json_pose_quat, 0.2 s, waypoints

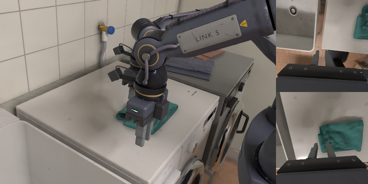R 514 192 98, 5 0 -100, 1 -100 0, 29. L 386 368 127, 0 0 -100, 0 -100 0, 19. Base. Camera 174 824 525, 41 -78 -48, -86 -51 10
{"right": {"position": [0.514, 0.192, 0.098], "rotation": [0.002, -1.000, -0.003, -0.025], "gripper": 0.029}, "left": {"position": [0.386, 0.368, 0.127], "rotation": [0.001, 1.000, -0.001, -0.001], "gripper": 0.019}, "base": [0.000, 0.000, 0.000]}

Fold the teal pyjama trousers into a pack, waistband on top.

{"right": {"position": [0.504, 0.173, 0.114], "rotation": [-0.001, -1.000, 0.008, -0.021]}}
